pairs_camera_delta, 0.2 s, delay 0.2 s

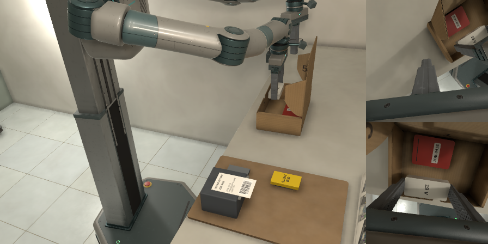R 378 -130 1474, 11 81 57, -40 56 -73, 98. L 462 -296 1527, 12 89 44, -74 37 -56, 0. Base. Camera 843, -10 -83 -55

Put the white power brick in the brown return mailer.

R: position x=+10 y=+59 z=+37 rotation rx=+0.0 ry=+0.1 rz=-0.1 grip=-7 | L: position x=+0 y=+0 z=+0 rotation rx=+0.1 ry=+0.0 rz=+0.0 | base forward=+0 left=+0 turn_left=+0.0
